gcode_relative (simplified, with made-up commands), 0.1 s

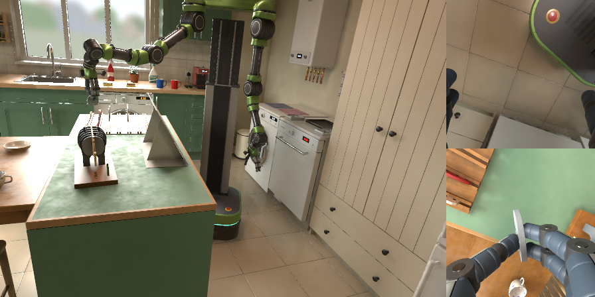R 587 -647 1118, 8 12 -99, 58 80 15, 0, tips 0 -8 144, 12 9 146, -12 9 146. L 144 265 629, 8 6 -100, -82 -56 -10, 126, tips 0 75 145, 12 -74 147, -12 -74 147. Base. Camera 2016 45 1427, -94 0 -34, -3 99 9

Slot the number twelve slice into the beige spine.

M100 (base) 25.8 11.8 -0.7
